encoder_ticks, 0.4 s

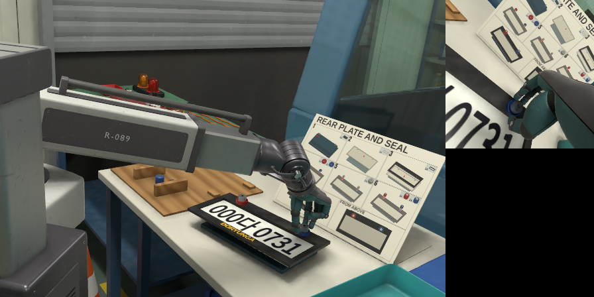R joints 59 78 106 22 -47 -40, 445 -536 878, -1 -1 -100, 86 -51 -1, 31, tips 15 24 122, 24 71 123, 6 71 123, -9 31 79, -18 32 70. Torso joints 703. Base. Camera -648 -539 1444, 92 19 -34, 22 -97 8
2718,2934,106,2299,1516,1598,31,15,24,122,24,71,123,6,71,123,-9,31,79,-18,32,70,703,0,0,2048

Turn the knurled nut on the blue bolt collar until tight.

2767,2951,196,2478,1155,997,31,15,24,122,24,70,123,6,71,123,-8,31,77,-18,32,70,703,0,0,2048
